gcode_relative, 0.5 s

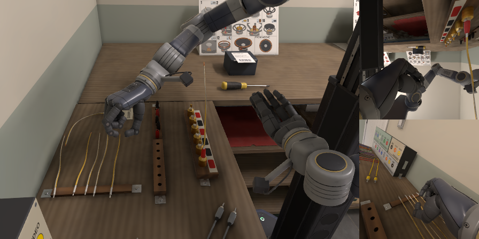R 517 29 101, 26 39 -88, 75 49 44, 9, tips 17 30 107, 18 64 108, 7 44 74, -10 40 65, -21 39 59. L 204 43 196, 34 -82 46, 48 57 66, 0, tips 15 -41 123, 22 -51 126, 4 -50 125, -12 -51 122, -27 -53 109. Base. Camera 466 542 493, -14 -82 -56, -99 15 3

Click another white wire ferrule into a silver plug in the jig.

T1 G91 G1 X24.0 Y33.4 Z-47.7 A2.4 B23.0 C-23.3 S9.0
T2 G91 G1 X-0.1 Y-7.0 Z-0.2
